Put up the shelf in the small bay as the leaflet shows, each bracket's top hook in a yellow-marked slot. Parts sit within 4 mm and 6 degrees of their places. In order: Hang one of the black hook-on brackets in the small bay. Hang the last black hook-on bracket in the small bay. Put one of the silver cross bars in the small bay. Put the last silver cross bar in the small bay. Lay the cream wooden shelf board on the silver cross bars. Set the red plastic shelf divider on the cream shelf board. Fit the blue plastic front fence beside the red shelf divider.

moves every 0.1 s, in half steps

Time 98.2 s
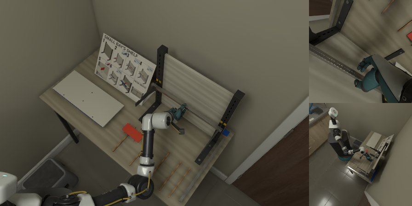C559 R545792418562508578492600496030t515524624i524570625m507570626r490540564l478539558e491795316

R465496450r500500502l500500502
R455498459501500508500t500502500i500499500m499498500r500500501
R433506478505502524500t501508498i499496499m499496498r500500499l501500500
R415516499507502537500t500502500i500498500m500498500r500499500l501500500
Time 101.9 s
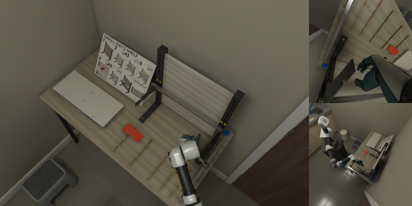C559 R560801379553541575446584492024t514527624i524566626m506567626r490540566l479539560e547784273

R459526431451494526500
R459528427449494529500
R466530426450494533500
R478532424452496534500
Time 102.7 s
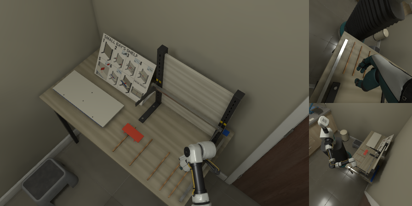C559 R554818350515593534418531451024t514527624i524566626m506567626r490540566l479539560e549776272

R567556457489530542500
R554552479497542537500
R540538499498550529500
R530524510499554522500
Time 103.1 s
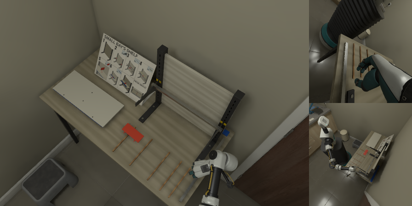C559 R565829344497596529404505474024t514527624i524566626m506567626r490540566l479539560e548779273

R522510517498554516500
R521504520498556514500
R521498522498556514500
R523494523496556515500
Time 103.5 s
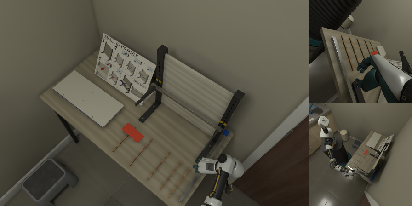C559 R570831349497596528401493512024t514527624i524566626m506567626r490540566l479539560e548779273

R524488527494556515500
R522486528494554515500
R517488524492550513500
R514496518489546511500
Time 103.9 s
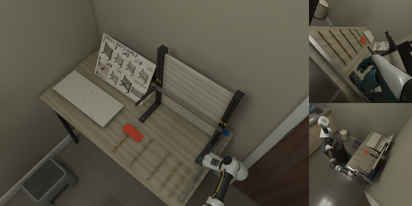C559 R575830354496597524414485548024t514527624i524566626m506567626r490540566l479539560e548779274

R505518511493532507500
R500540504496518502500
R498552500
R498548498
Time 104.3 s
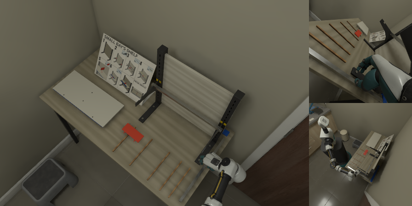C559 R577837356496598521423484562024t514527624i524566626m506567626r490540566l479539560e547782275

R496528497
R496508497
hold
R496494497500500500500
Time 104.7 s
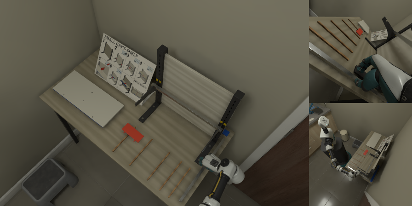C559 R577841356496598521423484562024t514527624i524566626m506567626r490540566l479539560e545785276

hold
R496502497
R497514494
R497522494
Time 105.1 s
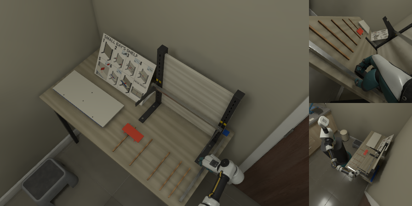C559 R577843356496598521423484562024t514527624i524566626m506567626r490540566l479539560e545786277

R497522494
R496516497
R495514495
R495510495
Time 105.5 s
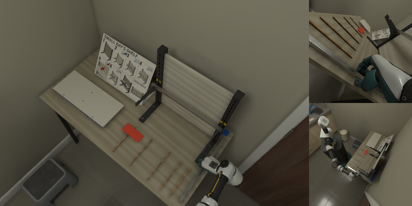C559 R577848356496598521423484562024t514527624i524566626m506567626r490540566l479539560e544788278

R497506494
R498502496
hold
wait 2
Rt500504501i500494500m500494500
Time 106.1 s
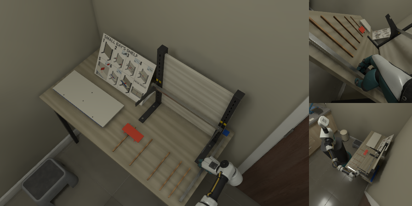C559 R577848355496598520423484562024t515528624i524566626m506567626r490540566l479539560e543788279

hold
Rt500504500i500493499m500494499
Rt501506499i499499499m500500499
Rt501506500
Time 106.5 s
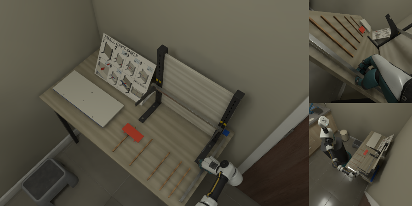C559 R577849355496598520423484562014t514532624i524560625m506561625r490540566l479539560e543788279

R496498497500500500500t501501500i499499500m500499500
Rt501507498i499495499m500495499r500500499l500500499
Rt502515494i499490497m500490497r500500497l500500497
Rt503520492i499489496m499490495l501500497
Rm499491496r500500497
Ri498489497m499490496r500500497l501501498
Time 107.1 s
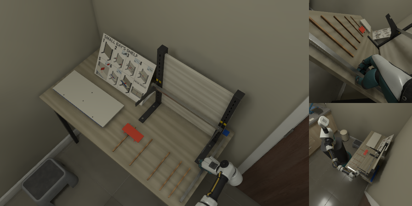C559 R577849355496598520423484562010t515535624i524559625m506560625r490540563l479539557e543789279

Rl501500498
R496492499r500500497l500500498
R496488497m500491496r500500497l500500498
R496480497
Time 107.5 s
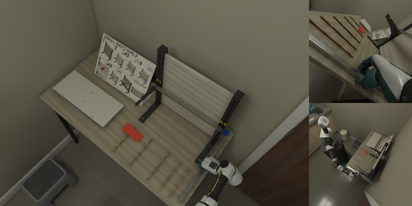C559 R577848355496598520423484562010t515534624i523559625m506559625r490540559l479540554e543788279

R498466496t502520493r500501497l500501498
R498454496
R496446497
R496448497r499501499l500501499
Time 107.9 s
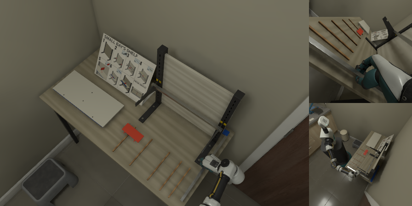C559 R577841356496598520423484562010t514534624i523559625m507559625r490541557l479541552e546785276

R496458497
R496472497
R496484497r500502499l500501499
hold
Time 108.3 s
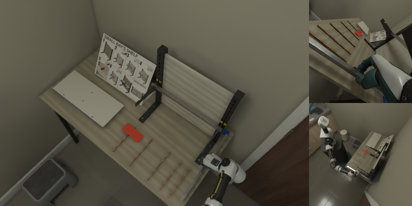C559 R577836356496598520423484562010t514534624i523559625m507559625r490542556l478542551e547782274

hold
hold
hold
R495494495
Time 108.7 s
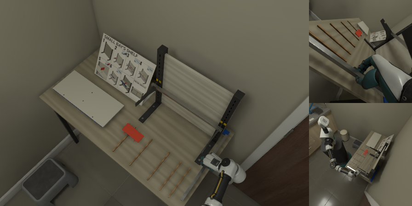C559 R577836356496598520423484562010t514534624i523559625m507559625r490543556l478542551e547782274

hold
hold
hold
R511476495
